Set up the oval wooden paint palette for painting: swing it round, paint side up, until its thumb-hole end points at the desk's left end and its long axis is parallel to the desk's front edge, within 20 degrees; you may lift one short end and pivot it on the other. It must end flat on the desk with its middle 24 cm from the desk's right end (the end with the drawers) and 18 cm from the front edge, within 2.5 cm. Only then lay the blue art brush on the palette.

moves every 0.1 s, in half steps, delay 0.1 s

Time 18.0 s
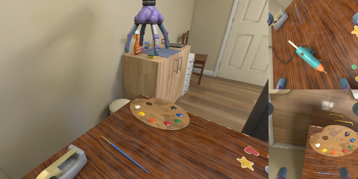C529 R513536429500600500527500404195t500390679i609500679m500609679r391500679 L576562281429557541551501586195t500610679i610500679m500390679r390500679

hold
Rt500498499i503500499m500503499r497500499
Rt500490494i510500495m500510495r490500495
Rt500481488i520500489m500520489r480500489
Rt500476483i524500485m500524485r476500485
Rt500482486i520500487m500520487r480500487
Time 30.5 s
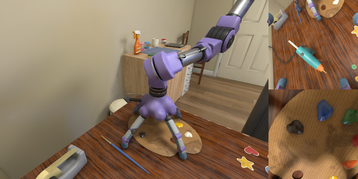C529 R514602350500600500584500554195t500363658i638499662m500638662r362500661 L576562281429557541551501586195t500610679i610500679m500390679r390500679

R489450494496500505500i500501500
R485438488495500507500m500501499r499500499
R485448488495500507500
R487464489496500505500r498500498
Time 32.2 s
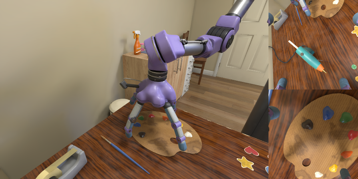C529 R510588347495600496584507554184t500406683i639500661m500609677r360500660 L576562281429557541551501586195t500610679i610500679m500390679r390500679

Rt500531500m500483504
Rt500533496m500483503
Rt500533492m500483502
Rt500532489m500483501
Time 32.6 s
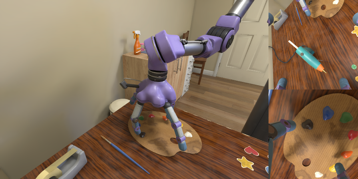C529 R510588347495600496584507554126t500443685i639500661m500589682r360500660 L576562281429557541551501586195t500610679i610500679m500390679r390500679

R500500500498502499500t500530486m500484501
R499500497497512501500t500525488m500486501
R495498496497526503500t500520491m500487501
R491494495493544502500t500516493m500487501
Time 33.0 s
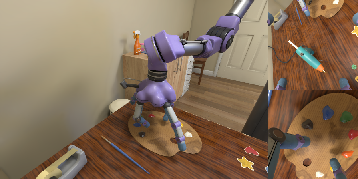C529 R510588347494600495586507551068t500482670i639500661m500570684r360500660 L576562281429557541551501586195t500610679i610500679m500390679r390500679

R490492492489558502500t500516492m500487500
R488492492489566502500t500516490m500487499
R486492491489568502500t500515490m500487499
R484492490487570502500t500515489m500488499
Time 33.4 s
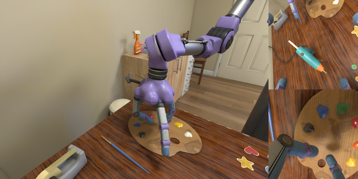C529 R508586345490599492599511512032t500503660i639500661m500554684r360500660 L576562281429557541551501586195t500610679i610500679m500390679r390500679

R485492488485570501500t500514488m500489499
R483492488483568500500t500514487m500488499
R483494488483566500500t500513484m500488498
R483496488482568498500t500512480m500488498
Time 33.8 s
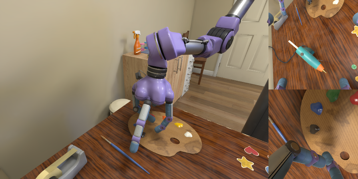C529 R504584343484598488591510459000t500522645i639500661m500541683r360500660 L576562281429557541551501586195t500610679i610500679m500390679r390500679

R481494487480568497500t500508481m500488497
R479494486480566497500m500489497
R479496486480566497500
R480498484479566495500
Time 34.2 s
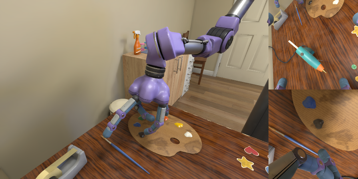C529 R500583340478596483559499419000t500534623i639500661m500527680r360500660 L576562281429557541551501586195t500610679i610500679m500390679r390500679

R478498484477566494500t500500499
R476498485477566494500t500500499
R476500483475566493500
R476502483474564495500
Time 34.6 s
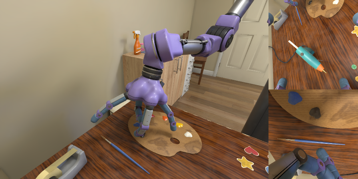C529 R495583336473594480512483402000t500534621i639500661m500523679r360500660 L576562281429557541551501586195t500610679i610500679m500390679r390500679

R474504482473564492500
R473508480471564492500
R471514479471562492500
R471524479472560490500
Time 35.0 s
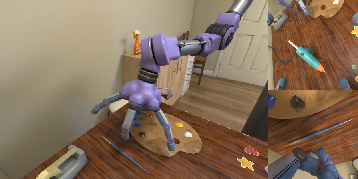C529 R489584332468591475464464414000t500534621i639500661m500523679r360500660 L576562281429557541551501586195t500610679i610500679m500390679r390500679

R469532478474554491500
R475536481481540493500
R486532486488524498500
R494518494494510500500
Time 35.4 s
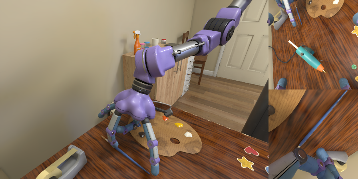C529 R483590328464589473432455442000t500534621i639500661m500523679r360500660 L576562281429557541551501586195t500610679i610500679m500390679r390500679

R498508499
hold
hold
R500514500
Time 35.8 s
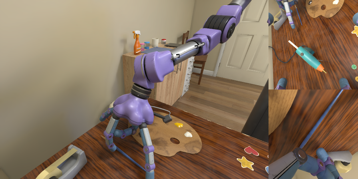C529 R482593327463588472429453447000t500534621i639500661m500523679r360500660 L576562281429557541551501586195t500610679i610500679m500390679r390500679

R500530500
R502536501
R503530503
R509520512
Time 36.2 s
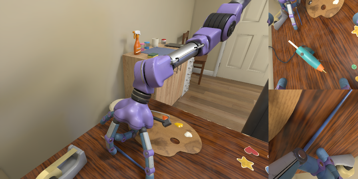C529 R482598327463588472430453447000t500534621i639500661m500523679r360500660 L576562281429557541551501586195t500610679i610500679m500390679r390500679

R514510520
R520504526
R522500527
R519500524m500499499
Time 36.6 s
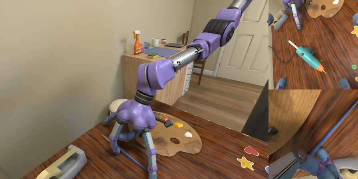C529 R485600331462588472430453447000t500534621i639500661m500523679r360500660 L576562281429557541551501586195t500610679i610500679m500390679r390500679

R514498520
R506490508m500499500
R498482499
R495466496
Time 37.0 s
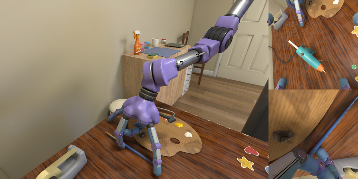C529 R488599335462588472430453447000t500534621i639500661m500522678r360500660 L576562281429557541551501586195t500610679i610500679m500390679r390500679

R498456499
R500456500
R500464500
R501478498
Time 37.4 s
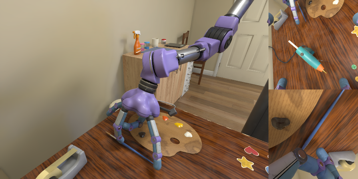C529 R487591334462588472430453447000t500534621i639500661m500522679r360500660 L576562281429557541551501586195t500610679i610500679m500390679r390500679

hold
hold
hold
hold
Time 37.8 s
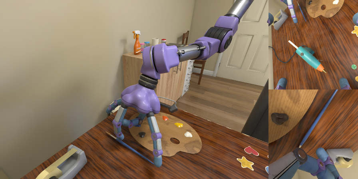C529 R487588334463588472430453447000t500534621i639500661m500522679r360500660 L576562281429557541551501586195t500610679i610500679m500390679r390500679

Rt500496510i493500505m500507500r501500500
Rt500487528i488500509r512500509
Rt500486528i485500509m500507500r513500509
Rt500490512i485500509m500506500r515500509
Rt500490506i484500508r516500508
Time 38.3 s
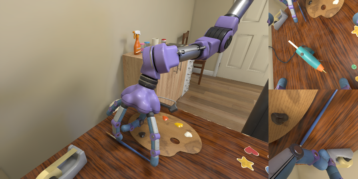C529 R487588334463588472430453447000t500522647i627500669m500528679r370500668 L576562281429557541551501586195t500610679i610500679m500390679r390500679

Rt500490506i484500507m500503500r516500508
Rt500489507i484500506r516500507
Rt500489507i483500505r516500506
Rt500488507i483500505r517500505
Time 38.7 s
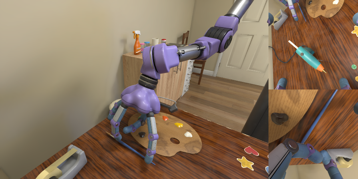C529 R487588334463588472430453447001t500511653i610500677m500532679r386500676 L576562281429557541551501586195t500610679i610500679m500390679r390500679

Rt500487507i483500504r517500504
Rt500487507i483500503r517500504
Rt500487507i483500502r517500503
R500500500498502499500t500486506i483500501r517500502
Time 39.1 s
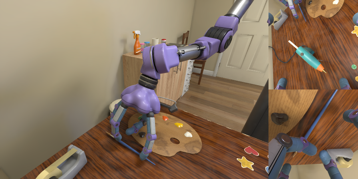C529 R487588334463588472430453447018t500494662i588500682m500532679r409500682 L576562281429557541551501586195t500610679i610500679m500390679r390500679

R497500501498508495500t500486506i483500501r517500501
R497502501496514488500t500489504i483500500r517500501
R496502501492524480500t500492505i483500499r517500500
R496504501490534473500t500488510i483500499r517500499
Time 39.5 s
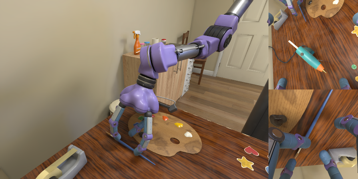C529 R487589334466590472423456454034t500479669i567500683m500532679r429500684 L576562281429557541551501586195t500610679i610500679m500390679r390500679

R494502500490540469500t500492508i485500498r517500498
R494502500491538471500t500493506i487500499r516500498
R496502501494530476500i487500498r514500498
R497502501495520483500i488500499r513500498
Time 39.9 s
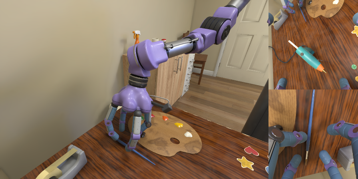C529 R486589334477594474406472481044t500468679i550500681m500532679r449500682 L576562281429557541551501586195t500610679i610500679m500390679r390500679

R497500501498510493500i488500498r512500498
Ri489500498r511500498
Ri492500499r510500499
Ri495500499
